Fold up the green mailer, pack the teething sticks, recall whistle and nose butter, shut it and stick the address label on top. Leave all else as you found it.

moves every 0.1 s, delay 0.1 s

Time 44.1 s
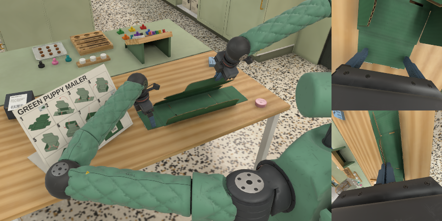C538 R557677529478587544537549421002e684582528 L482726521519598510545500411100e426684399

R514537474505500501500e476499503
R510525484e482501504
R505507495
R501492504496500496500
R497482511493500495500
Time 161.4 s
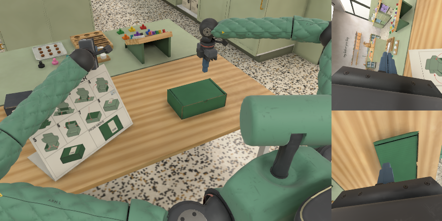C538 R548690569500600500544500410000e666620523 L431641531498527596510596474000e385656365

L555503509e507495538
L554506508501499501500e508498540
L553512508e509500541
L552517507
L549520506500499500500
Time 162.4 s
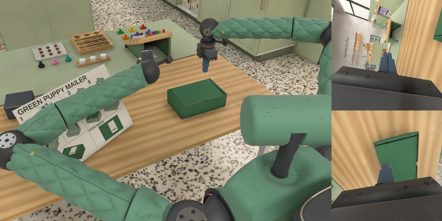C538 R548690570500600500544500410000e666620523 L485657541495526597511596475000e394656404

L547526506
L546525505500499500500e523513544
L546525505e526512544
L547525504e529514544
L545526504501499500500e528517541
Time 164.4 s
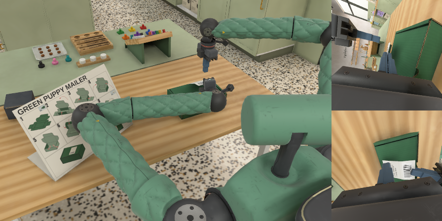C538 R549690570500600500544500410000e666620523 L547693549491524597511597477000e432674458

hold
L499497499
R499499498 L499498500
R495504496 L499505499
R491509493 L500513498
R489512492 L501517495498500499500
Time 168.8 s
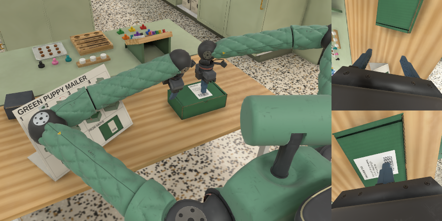C538 R547707548500600500544500410000e668623523 L501681518482589542538546420080e408659429

R500508499
R500501500 L499499500500500500500
R500493499
R500485499
R500486499 L500499498
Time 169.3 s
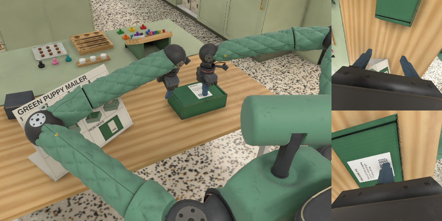C538 R548708547500600500544500410000e669624523 L498680517481591538539542418080e407658428

R499492498
R499497498
hold
hold
hold
hold
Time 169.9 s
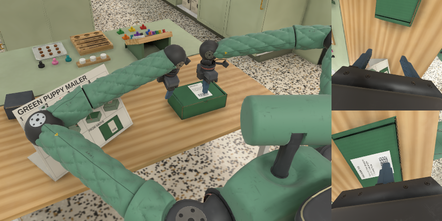C538 R548705547500600500544500410000e669623523 L498680517481591538539542418080e407658428

L499498498
hold
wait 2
R511480503502500500500e507495495
R523463507504500501527e522493488
R534459511505500502500e533498485
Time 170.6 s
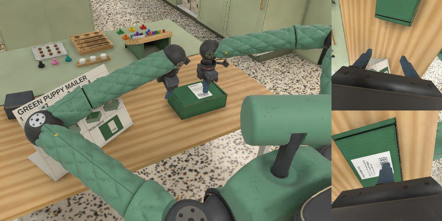C538 R549703548500600501544501410000e671622522 L498680517481591538539542418080e407658428

R539468515504500502540e534504486
R542474519504500502540e535508486
R543478520504500502540e535512486 L499500500
R544480520504500502539e534514486
R544480520505501501500e531514486
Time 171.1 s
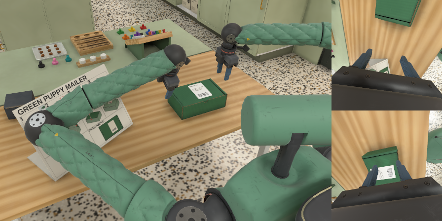C538 R570686556495600508544510411062e692623512 L498680517481591538539542418080e407658428

R544479520505501501500e529514486
R541481518504500501500e525514487
R525488511
R509495503501500500500
hold
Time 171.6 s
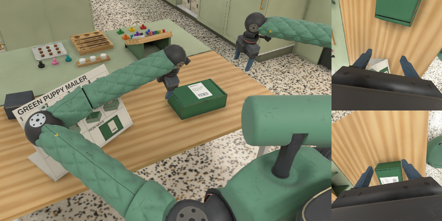C538 R591678566492599515543517411080e709631503 L498680517481591538539542418080e407659428

hold
hold
hold
hold
hold
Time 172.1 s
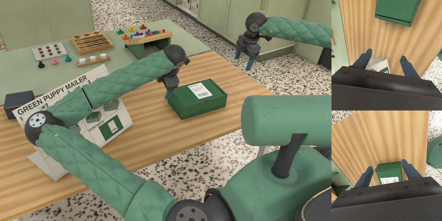C538 R591678566492598516543517411080e709631503 L498680517481591538539542418080e407659428

hold
hold
hold
hold
hold
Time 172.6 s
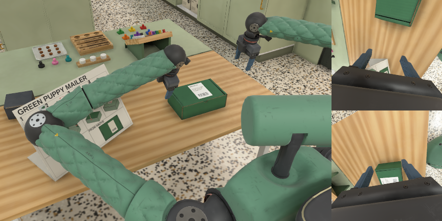C538 R591678566492599516543517411080e709631503 L498680517481591538539542418080e407659428

hold
hold
hold
hold
hold
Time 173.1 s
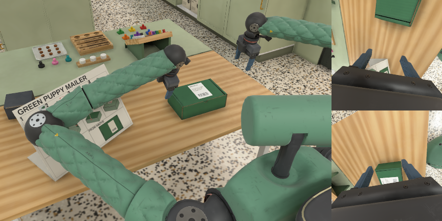C538 R591678566492598516543517411080e709631503 L498680517481591538539542418080e407659428

done
